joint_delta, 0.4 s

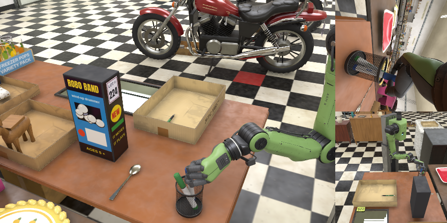R joints -2 -5 118 -46 -76, 554 -172 124, 70 -55 -45, 63 77 4, 9, tips 17 28 106, 19 58 108, 7 44 66, -10 42 59. Torso joints 677. Camera 790 409 737, -26 -80 -54, -95 32 -2

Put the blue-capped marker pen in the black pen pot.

R492499487521499502t500498500i500502500m500500500r500500500
